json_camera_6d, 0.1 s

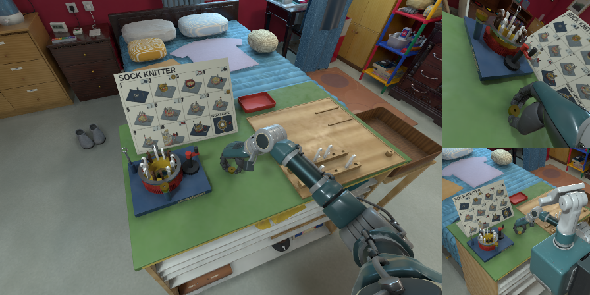R 39 78 782, 0 68 74, -87 -36 33, 19, tips 14 30 124, 23 64 125, 5 64 125, -10 43 56, -22 42 51. Base. Head -20 47. Camera 648, 0 -68 -73
{"arm": {"position": [0.039, 0.078, 0.782], "rotation": [-0.489, 0.642, -0.590, -0.872, -0.361, 0.330], "gripper": 0.019, "thumb": [0.014, 0.030, 0.124], "index": [0.023, 0.064, 0.125], "middle": [0.005, 0.064, 0.125], "ring": [-0.010, 0.043, 0.056], "little": [-0.022, 0.042, 0.051]}, "base": [0.000, 0.000, 0.000], "head": [-0.349, 0.821]}

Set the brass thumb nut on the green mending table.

{"arm": {"position": [0.040, 0.077, 0.783], "rotation": [-0.490, 0.642, -0.590, -0.872, -0.361, 0.331], "gripper": 0.004, "thumb": [0.016, 0.044, 0.120], "index": [0.022, 0.058, 0.123], "middle": [0.005, 0.056, 0.122], "ring": [-0.010, 0.042, 0.056], "little": [-0.022, 0.042, 0.051]}, "base": [0.000, 0.000, 0.000], "head": [-0.349, 0.821]}
